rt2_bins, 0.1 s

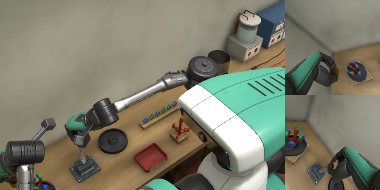R 470 211 158, 4 2 -100, 92 38 4, 6, tips 15 32 124, 16 61 125, 6 45 63, -10 43 55, -22 42 51. L 399 429 252, 1 0 -100, -88 -48 -1, 23, tips 15 -26 124, 24 -63 125, 6 -65 125, -10 -43 56, -22 -42 51. Base. Camera -185 446 1020, 57 -43 -70, -60 -80 -1

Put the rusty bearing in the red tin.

0 128 128 129 128 128 127 255 128 127 129 128 129 129 128 128 128 128 128 128 128 128 128 128 128 128 128 128 128 234 128 128 128 128 128 128 128 128 128 128 128 128 128 128 128 128 128 128
